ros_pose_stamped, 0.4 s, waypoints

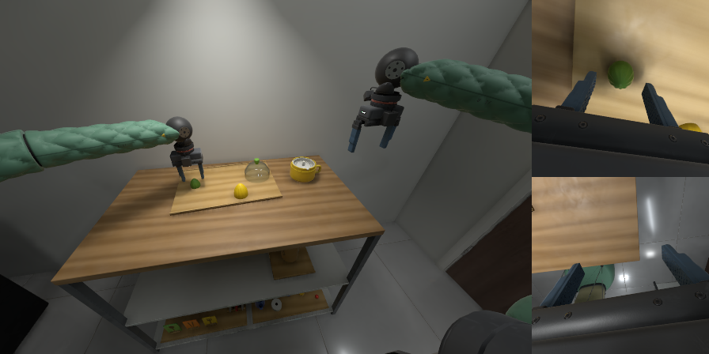R 563 -472 248, 0 0 -100, 0 -100 0, 110. L 825 115 56, 0 0 -100, 0 -100 0, 65. Camera 146 -26 487, 79 -21 -57, -26 -97 0
right_pose: {position: {x: 0.5627, y: -0.4718, z: 0.2477}, orientation: {x: -1.000, y: 0.000, z: 0.001, w: 0.001}}
right_gripper: {position: 0.1100}
left_pose: {position: {x: 0.8246, y: 0.1149, z: 0.0563}, orientation: {x: 1.000, y: 0.001, z: 0.000, w: 0.001}}
left_gripper: {position: 0.0655}

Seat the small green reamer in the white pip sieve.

right_pose: {position: {x: 0.5628, y: -0.4717, z: 0.2477}, orientation: {x: -1.000, y: 0.000, z: 0.000, w: 0.000}}
left_pose: {position: {x: 0.8249, y: 0.1143, z: 0.0249}, orientation: {x: 1.000, y: 0.001, z: -0.001, w: 0.002}}
